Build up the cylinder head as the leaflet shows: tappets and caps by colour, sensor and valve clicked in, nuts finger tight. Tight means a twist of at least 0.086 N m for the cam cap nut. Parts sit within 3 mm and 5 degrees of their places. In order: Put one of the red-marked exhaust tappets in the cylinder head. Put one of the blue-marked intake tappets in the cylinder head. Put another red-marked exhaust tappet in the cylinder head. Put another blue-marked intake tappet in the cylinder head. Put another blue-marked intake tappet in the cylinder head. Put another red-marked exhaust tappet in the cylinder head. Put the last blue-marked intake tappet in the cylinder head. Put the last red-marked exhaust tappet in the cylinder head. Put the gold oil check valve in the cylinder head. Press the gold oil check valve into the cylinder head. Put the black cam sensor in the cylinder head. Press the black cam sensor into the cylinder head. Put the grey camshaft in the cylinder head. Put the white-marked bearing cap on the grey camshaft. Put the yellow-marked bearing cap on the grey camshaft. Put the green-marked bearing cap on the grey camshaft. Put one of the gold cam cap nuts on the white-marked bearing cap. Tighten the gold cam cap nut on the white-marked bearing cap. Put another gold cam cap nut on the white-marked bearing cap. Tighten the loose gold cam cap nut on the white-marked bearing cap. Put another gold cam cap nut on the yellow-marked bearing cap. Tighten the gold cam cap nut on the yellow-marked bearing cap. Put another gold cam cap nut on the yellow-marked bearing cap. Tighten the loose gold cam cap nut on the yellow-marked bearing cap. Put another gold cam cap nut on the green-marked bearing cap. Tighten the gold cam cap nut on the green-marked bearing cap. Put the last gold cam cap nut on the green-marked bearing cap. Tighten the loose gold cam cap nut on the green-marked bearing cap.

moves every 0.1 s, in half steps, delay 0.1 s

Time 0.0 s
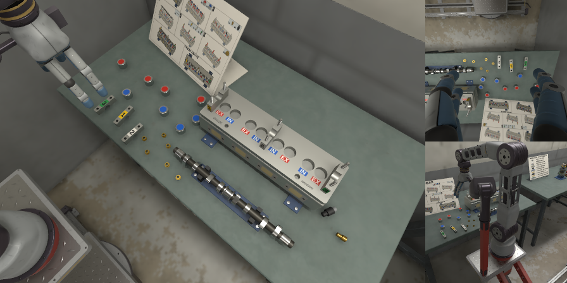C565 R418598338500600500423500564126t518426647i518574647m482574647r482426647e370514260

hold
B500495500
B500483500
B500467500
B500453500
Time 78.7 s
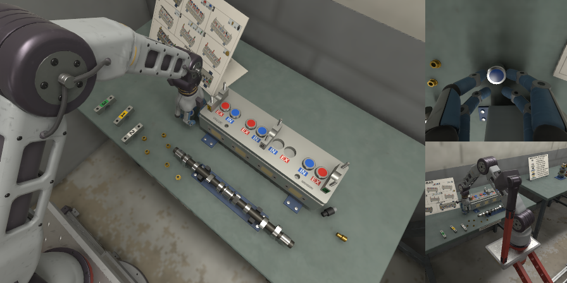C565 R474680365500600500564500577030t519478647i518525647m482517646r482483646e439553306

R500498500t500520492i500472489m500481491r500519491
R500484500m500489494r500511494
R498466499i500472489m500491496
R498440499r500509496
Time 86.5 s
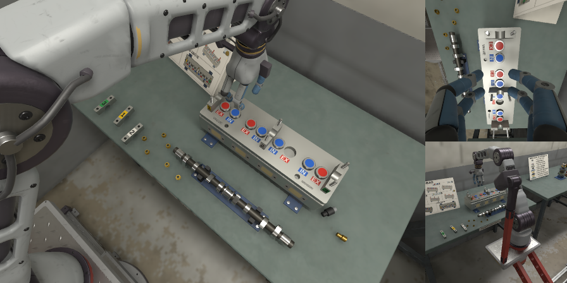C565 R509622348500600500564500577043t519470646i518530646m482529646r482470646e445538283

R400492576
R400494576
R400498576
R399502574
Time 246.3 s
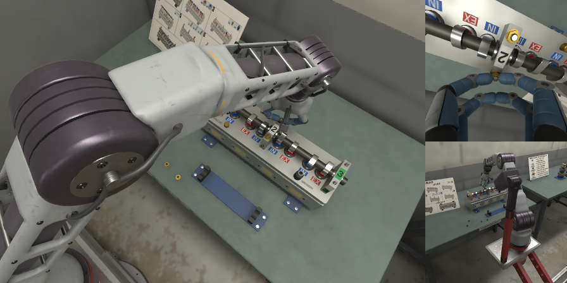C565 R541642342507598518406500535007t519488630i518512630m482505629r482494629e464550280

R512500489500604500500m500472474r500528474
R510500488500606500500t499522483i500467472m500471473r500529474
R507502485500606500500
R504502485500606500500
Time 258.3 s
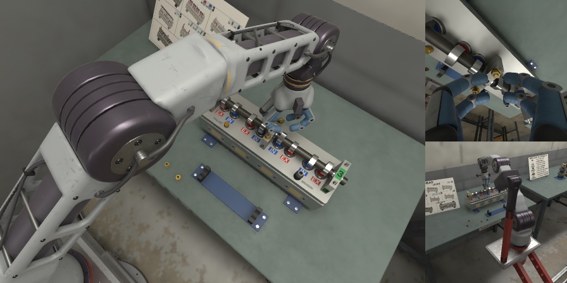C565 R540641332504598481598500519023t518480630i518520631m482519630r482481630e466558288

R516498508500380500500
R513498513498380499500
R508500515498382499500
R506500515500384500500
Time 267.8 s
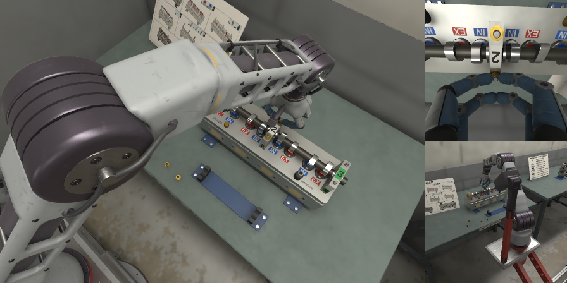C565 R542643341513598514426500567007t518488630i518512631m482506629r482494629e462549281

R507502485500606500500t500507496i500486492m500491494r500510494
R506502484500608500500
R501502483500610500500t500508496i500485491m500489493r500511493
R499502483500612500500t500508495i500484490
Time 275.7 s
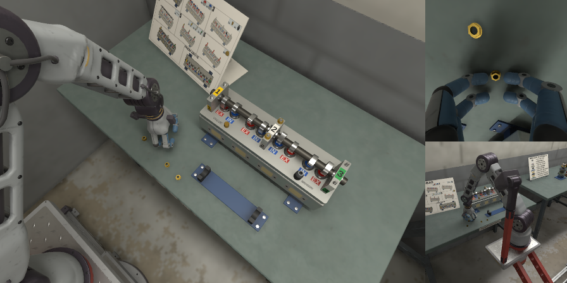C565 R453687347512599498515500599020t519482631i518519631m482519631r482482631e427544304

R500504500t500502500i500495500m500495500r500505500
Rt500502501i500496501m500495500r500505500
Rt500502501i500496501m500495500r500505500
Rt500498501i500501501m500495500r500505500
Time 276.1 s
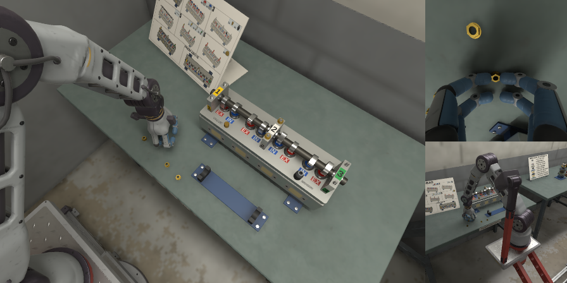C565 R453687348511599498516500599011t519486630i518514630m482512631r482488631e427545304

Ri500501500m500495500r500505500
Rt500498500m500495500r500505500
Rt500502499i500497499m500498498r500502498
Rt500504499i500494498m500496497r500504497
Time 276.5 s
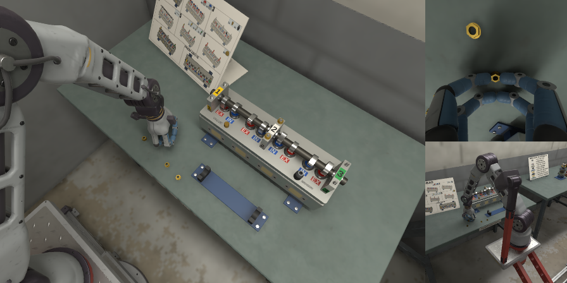C565 R453687348511599498516500599012t519486630i518513630m482507631r482493631e427545304

Rt500506498i500491496m500493495r500506495
Rm500494496
Rt500506498i500490496m500494496r500507496
R500500500
R500486500
R500468500500498497500
R501442498500496497500
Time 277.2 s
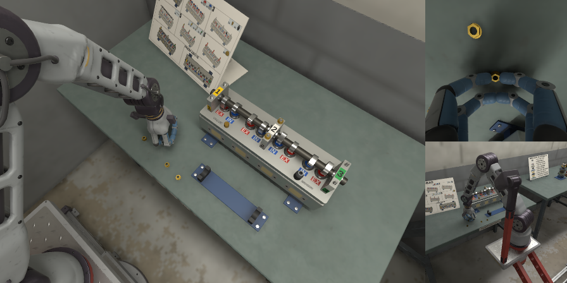C565 R453685348512599498516500599011t519486631i518513631m482506629r482494629e427544304

R504420501500492500500
R512398505499476502500
R522386508499458502500
R532390511500438500500
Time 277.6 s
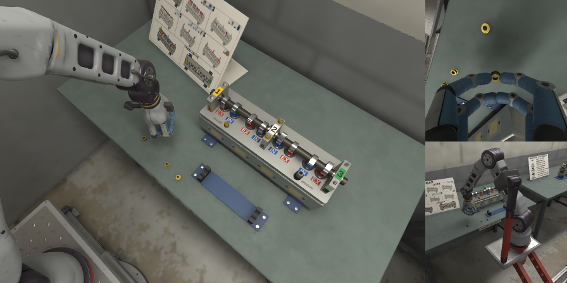C565 R455667348512599499502500600011t519486631i518513631m482506629r482494629e423535294

R541402516500422500500
R546420517498410499500
R550432518498404499500
R553444518500402500500
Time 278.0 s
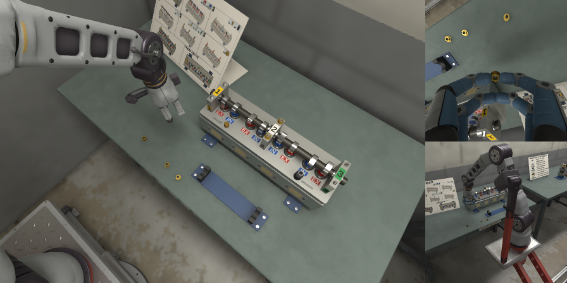C565 R463648351511599506447500585011t519486631i518513631m482506629r482494629e422528283

R553452518500400500500
R551460520500400500500
R551468520498400499500
R553474521498400499500
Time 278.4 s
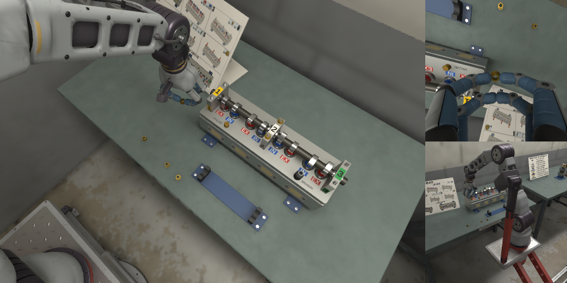C565 R474638356503599511404500529011t519486631i518513631m482506629r482494629e427528280

R551478520500400500500
R548486517500408500500
R540494515500422500500
R529506512500442500500
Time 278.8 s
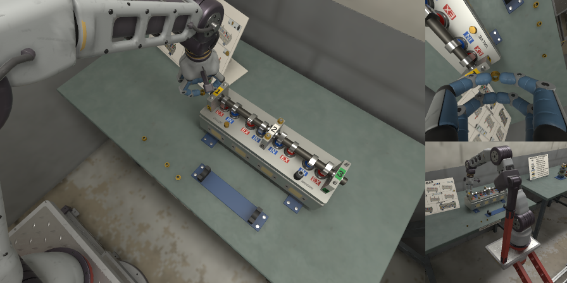C565 R484634360495599511408500461011t519486631i518513631m482506629r482494629e434533284

R519518508501462498500
R512524505501480498500
R503526503500492500500
R500520500
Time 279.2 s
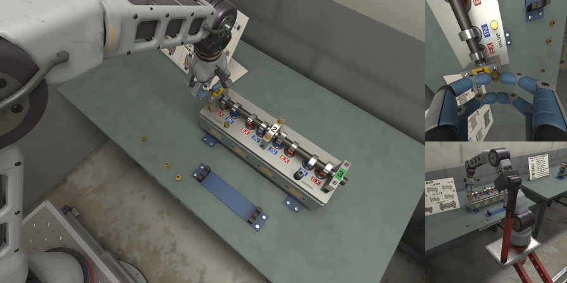C565 R488637361493599509420500440011t519486631i518513631m482506629r482494629e439537287

R500510500
hold
hold
R498504499
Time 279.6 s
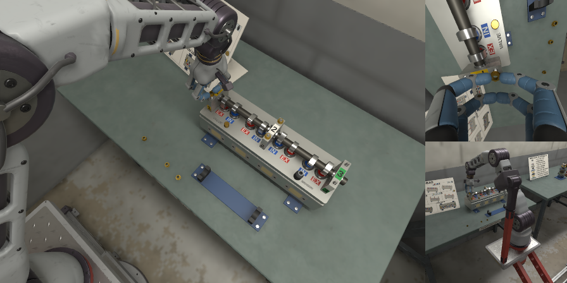C565 R488639361493599509420500440011t519486631i518513631m482506629r482494629e440538288

R498508499
R499508502
R499506502
R500506500
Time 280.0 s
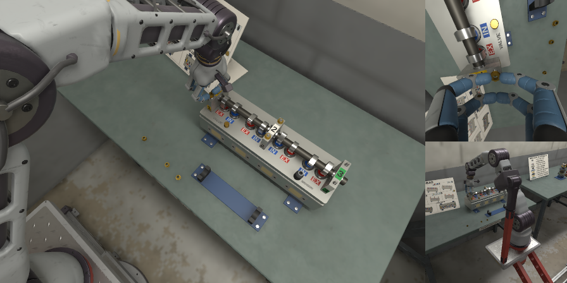C565 R488641361493599509420500440011t519486631i518513631m482506629r482494629e440538289

R500508500
R500510500
R500508500
R500506500
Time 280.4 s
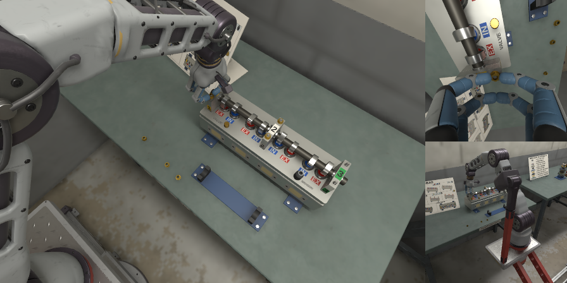C565 R488642361493599509420500440011t519486631i518513631m482506629r482494629e440539289

R500506500
hold
hold
R507504501500546500500t500513492i500483490m500486491r500514491
R515504504500594500500t500520486i500473480m500476481r500524481
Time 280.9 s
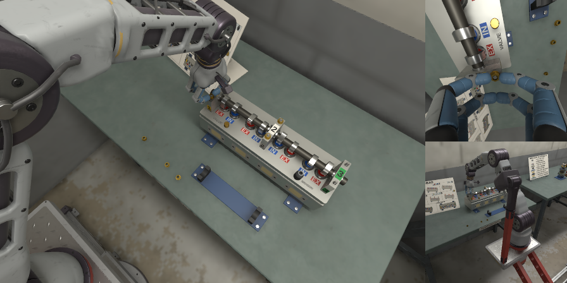C565 R488642361494599509418500442011t519486631i518513631m482506629r482494629e440539289

R519504503502614501500t500524480i500468472m500471473r500529473
R520504498502616501500i500467472m500472474r500528474
R518504494500618500500t500525480i500466471m500471474r500529474
R518504491500618500500
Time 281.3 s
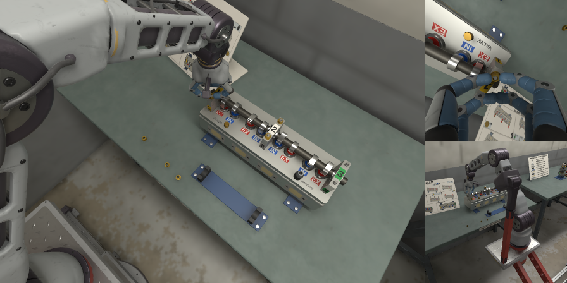C565 R492643362502599512402500519010t518487631i518513631m482505629r482495628e439538289

R515504489500618500500
R513504485500618500500
R510506482500618500500
R505506481500618500500
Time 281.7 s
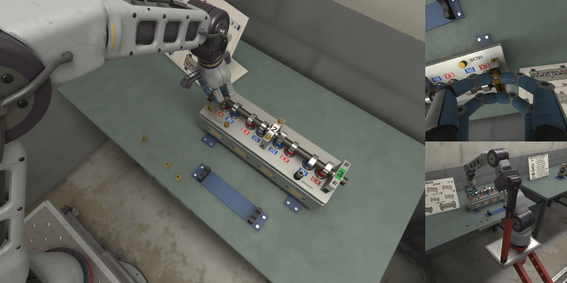C565 R495642360510599505450500587010t518487631i518514631m482505629r482495629e438538289

R501506480500616500500
R498506480500616500500
R494506482500618500500
R491506482500618500500
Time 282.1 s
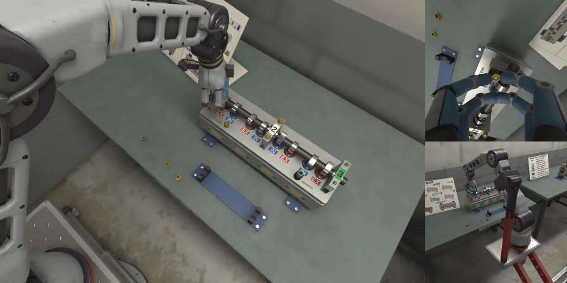C565 R496643356511599496531500595010t518487631i518513631m482505629r482495629e439539290

R489506485498616499500
R485506487498616499500
R484506492500618500500
R481506495500618500500
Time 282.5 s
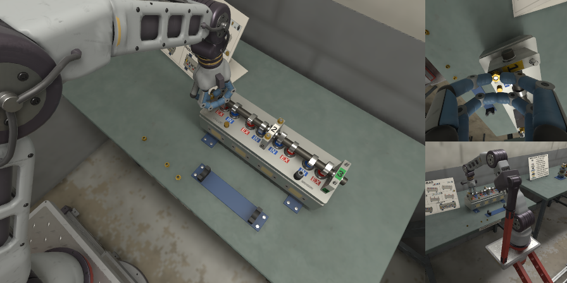C565 R493643353505599489592500540010t518487631i518514631m482505629r482495629e439540291

R483504499500618500500
R482504503499618502500
R484506507499618502500
R485506508499616502500
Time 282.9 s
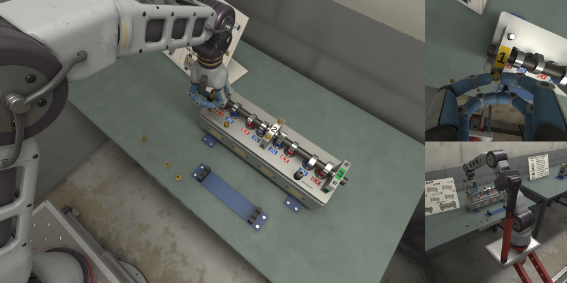C565 R489643353495599490590500457010t518487631i518513631m482505629r482495629e440541292

R488506511500616500500
R490506515500618500500
R494504516499618502500
R499504517500618503500
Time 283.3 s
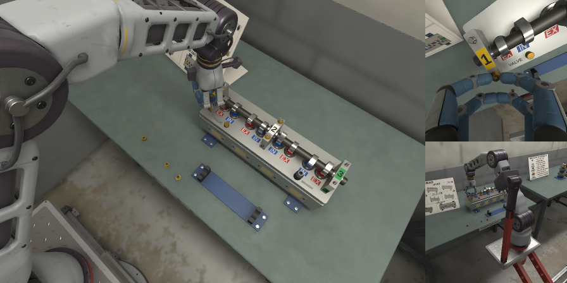C565 R486643356489599497528500404010t518487631i518513631m482505629r482495629e441541291

R501506517502618501500
R506506515500610500500t501519485i499471479m500476481r500524481
R504504508499570502500t500507496i500489495m500490495r500509495
R503504503500528503500t499500500i500499500m500499500r500501500
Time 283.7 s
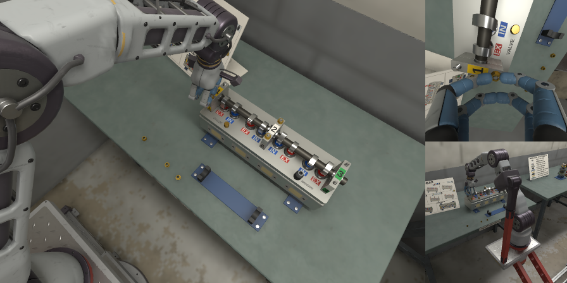C565 R487643360491599506452501412010t519487632i518513631m482505629r482495629e441540290

Rt499500500i500501500m500501500r500499500
Rt500499500
R498504499i500502500m500500499r500500499
Rt500496500i500504500m500502499r500498499
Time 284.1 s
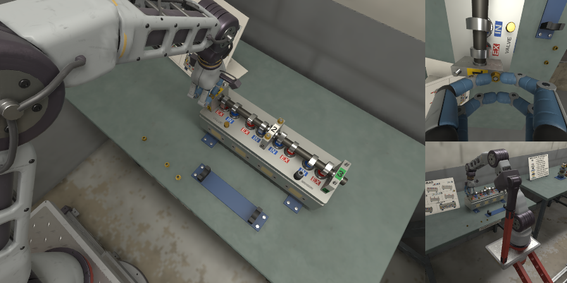C565 R487643360490599507447500415012t518486631i518514631m482507630r482493630e441540290

Rt500494500i500506500m500508500r500492500
Rt500492499i500508499m500511500r500489500
Rt500497499i500505499m500510501r500490501
Ri500502500
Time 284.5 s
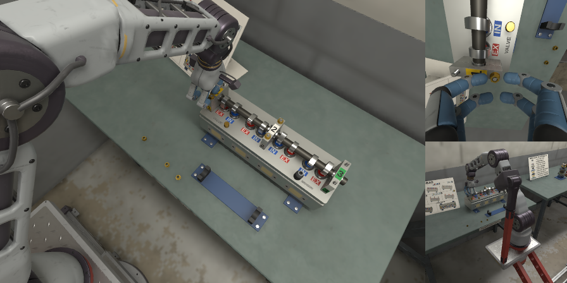C565 R487643360490599507447500415026t518478631i518521631m482515630r482485630e441540290

Rt501502500i500499500
Ri500498500
Ri500498500
Rt500501500
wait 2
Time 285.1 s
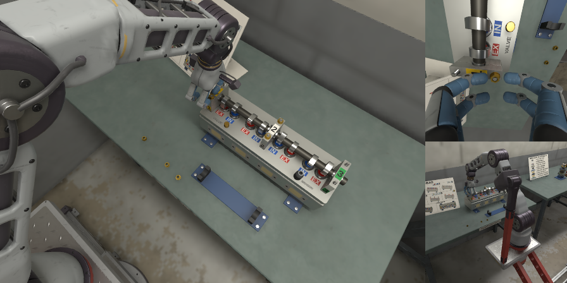C565 R487643360490599507447500415023t519480631i518520631m482519630r482481630e441540290

R498496493500452500500
R496490486500402500500
R497490482499380502500
R500492482499380502500
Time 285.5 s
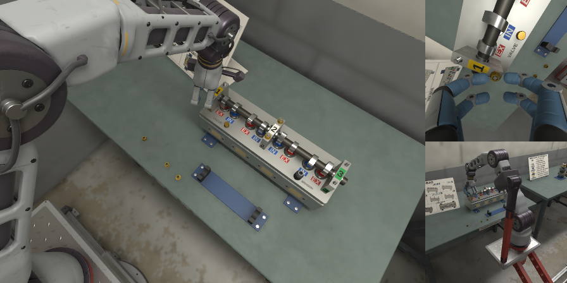C565 R486642358488599502490500401023t519481631i518520631m482519630r482481630e441540290

R506496484499380502500
R508494484499380502500
R512496486499378502500
R515498489499378502500
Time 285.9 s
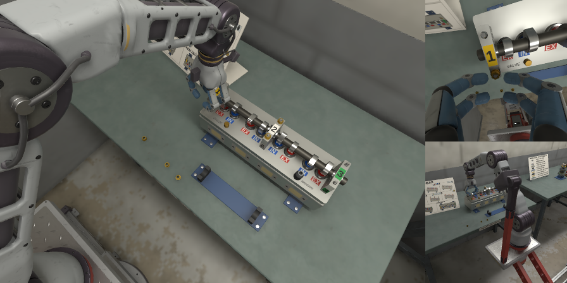C565 R488641354490599491570500428023t519481631i518520631m482519630r482481630e441541292

R516502493497380500500
R517500496497380500500
R517500501497380500500
R517500504498378499500
